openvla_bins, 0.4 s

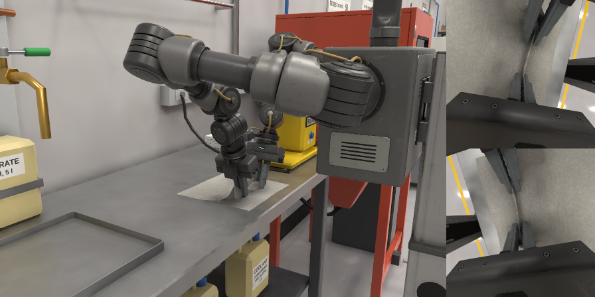R 107 106 1188, -20 98 -6, -82 -13 55, 10. L 56 124 1124, 20 85 50, 82 14 -56, 3. Camera 405, 0 -97 -24

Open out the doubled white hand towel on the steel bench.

130 127 131 128 128 128 22 128 128 128 128 128 128 14
